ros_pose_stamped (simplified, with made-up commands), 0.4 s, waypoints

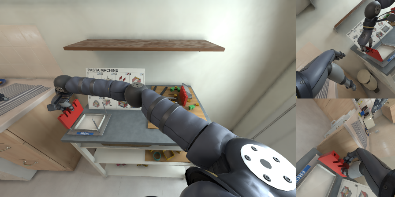R 708 105 133, 22 -15 -96, 58 82 0, 11, tips 15 34 124, 24 60 125, 7 60 124, -10 43 56, -22 41 51. L 694 321 254, 24 -29 -93, -59 71 -38, 96, tips 15 12 123, 21 -106 124, 4 -106 125, -13 -107 122, -28 -104 102. Base. Head -33 39. Camera 122 -47 539, 65 -43 -63, -55 -84 0
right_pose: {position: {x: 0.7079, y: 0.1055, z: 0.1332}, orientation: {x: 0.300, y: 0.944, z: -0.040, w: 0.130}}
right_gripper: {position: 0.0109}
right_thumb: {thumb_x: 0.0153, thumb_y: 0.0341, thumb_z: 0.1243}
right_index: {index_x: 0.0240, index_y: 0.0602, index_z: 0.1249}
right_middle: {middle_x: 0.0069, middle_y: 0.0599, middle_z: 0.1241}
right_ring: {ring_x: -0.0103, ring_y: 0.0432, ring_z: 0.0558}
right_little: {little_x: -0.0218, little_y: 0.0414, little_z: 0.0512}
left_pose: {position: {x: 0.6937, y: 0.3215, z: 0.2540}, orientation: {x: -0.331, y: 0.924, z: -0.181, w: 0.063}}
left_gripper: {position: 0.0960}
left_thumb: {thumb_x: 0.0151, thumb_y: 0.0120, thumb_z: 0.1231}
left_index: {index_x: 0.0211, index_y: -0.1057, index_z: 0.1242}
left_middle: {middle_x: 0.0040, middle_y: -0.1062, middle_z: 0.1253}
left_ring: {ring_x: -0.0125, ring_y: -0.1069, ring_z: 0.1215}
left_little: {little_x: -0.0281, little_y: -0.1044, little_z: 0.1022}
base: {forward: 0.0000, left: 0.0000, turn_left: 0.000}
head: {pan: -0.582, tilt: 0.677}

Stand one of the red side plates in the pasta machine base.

right_pose: {position: {x: 0.7080, y: 0.1047, z: 0.0966}, orientation: {x: 0.300, y: 0.944, z: -0.039, w: 0.130}}
right_gripper: {position: 0.0000}
right_thumb: {thumb_x: 0.0163, thumb_y: 0.0496, thumb_z: 0.1191}
right_index: {index_x: 0.0226, index_y: 0.0520, index_z: 0.1224}
right_middle: {middle_x: 0.0060, middle_y: 0.0513, middle_z: 0.1197}
right_ring: {ring_x: -0.0106, ring_y: 0.0435, ring_z: 0.0555}
right_little: {little_x: -0.0213, little_y: 0.0414, little_z: 0.0512}
left_pose: {position: {x: 0.6934, y: 0.3214, z: 0.2543}, orientation: {x: -0.331, y: 0.924, z: -0.181, w: 0.063}}
head: {pan: -0.580, tilt: 0.677}
